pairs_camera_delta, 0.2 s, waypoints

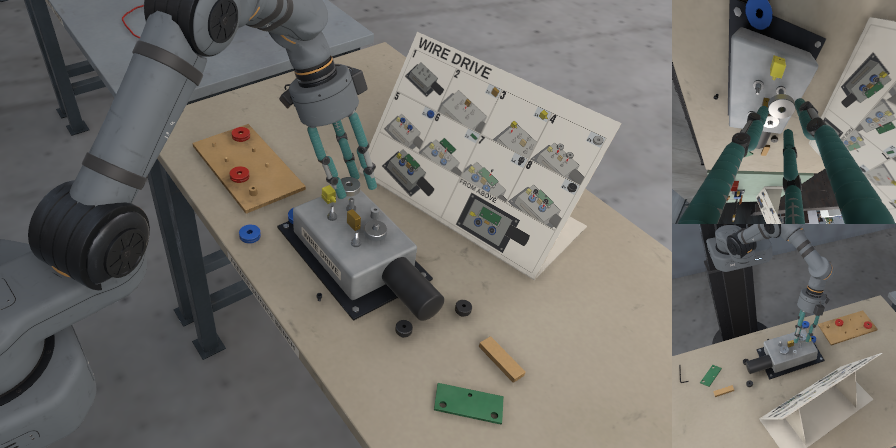R 33 -74 1130, 31 78 54, -4 -56 83, 47. Base. Camera 877, 2 -71 -70

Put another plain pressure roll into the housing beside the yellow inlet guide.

position x=+4 y=+6 z=+1 rotation rx=+0.0 ry=+1.0 rz=+0.0 grip=-10 | base forward=+0 left=+0 turn_left=+0.0
